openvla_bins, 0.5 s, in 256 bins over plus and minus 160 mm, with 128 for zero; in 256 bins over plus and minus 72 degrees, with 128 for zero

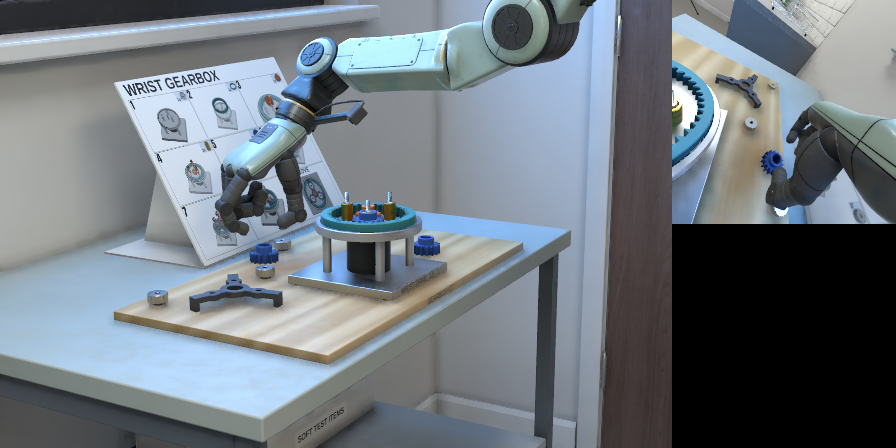R -106 13 1618, 0 97 23, -83 13 -54, 29, tips 22 23 129, 22 89 130, 8 52 89, -13 48 80. Camera 451, -2 -97 -24

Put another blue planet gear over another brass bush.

127 141 132 128 127 129 71 127 126 130 127 129 130 128 128 128 128 128 128
